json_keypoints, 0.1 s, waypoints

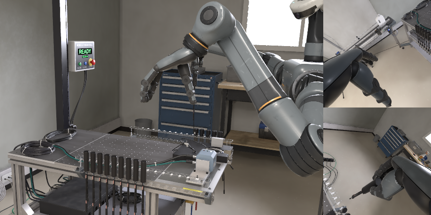R 526 -630 379, 2 0 -100, 29 -96 1, 18, tips 17 28 123, 25 62 125, 6 62 124, -14 43 56. L 461 393 414, 0 0 -100, -100 0 0, 96, tips 17 13 122, 29 -106 123, 6 -107 125, -18 -107 121. Base. Camera 299 1212 570, 21 -95 -21, -97 -22 3
{"right": {"points": [523.5, -630.0, 499.4, 520.2, -612.1, 379.3, 531.2, -648.3, 379.5], "thumb": [16.7, 27.9, 123.4], "index": [24.9, 62.2, 125.1], "middle": [5.6, 62.2, 124.4], "ring": [-13.6, 42.8, 56.1]}, "left": {"points": [461.4, 393.0, 534.2, 403.4, 392.9, 414.2, 519.4, 392.9, 414.2], "thumb": [16.8, 12.6, 122.0], "index": [29.1, -106.0, 123.5], "middle": [5.6, -106.9, 124.6], "ring": [-18.0, -107.0, 121.0]}, "base": [0.0, 0.0, 0.000]}

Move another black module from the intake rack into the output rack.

{"right": {"points": [519.1, -643.7, 424.0, 519.6, -633.5, 303.9, 524.6, -656.1, 304.2], "thumb": [19.3, 46.9, 117.4], "index": [23.9, 50.1, 121.1], "middle": [5.6, 53.4, 121.1], "ring": [-13.4, 42.2, 56.6]}, "left": {"points": [461.3, 393.9, 533.6, 403.2, 393.9, 413.6, 519.2, 393.8, 413.5]}, "base": [0.2, 0.0, 0.000]}
